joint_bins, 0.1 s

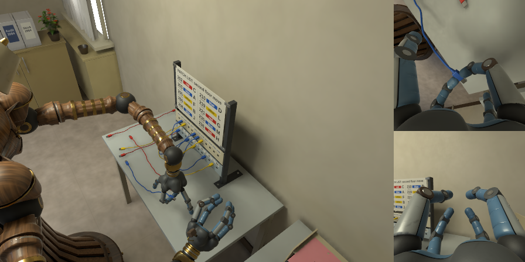R joints 88 88 -117 112 79 49 132, 716 -443 1201, 82 39 42, 57 -51 -64, 50, tips 0 -35 179, 35 0 179, 0 35 179, -35 0 179. L joints 7 85 -96 88 90 -83 -72, 613 -160 928, -8 -4 -100, 88 46 -9, 9, tips 0 14 161, 117 0 176, 0 -15 161, -120 0 175. Torso joints 320. Base. Camera 374 -921 2049, 33 68 -65, 91 -42 2

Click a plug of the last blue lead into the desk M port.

129 129 127 133 131 124 125 65 128 128 128 128 128 128 128 128 128 128 128 128 132 129 131 123 137 124 144 0 128 128 128 128 128 128 128 128 128 128 128 128 127 128 128 128
